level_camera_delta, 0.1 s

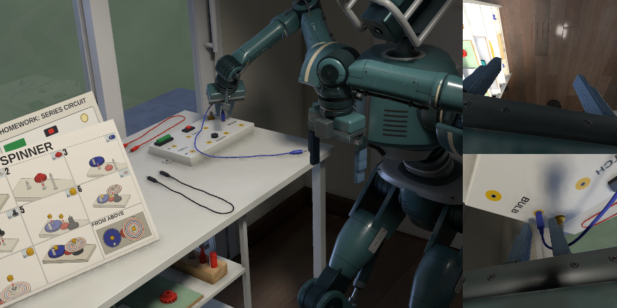R -72 766 2014, -13 83 54, -98 -1 -22, 27. L 174 608 1244, 0 100 0, 63 0 -78, 110. Base. Camera 1615, -3 41 91, 100 6 0

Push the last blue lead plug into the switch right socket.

R504468487500499498502 L500500500 B500500500
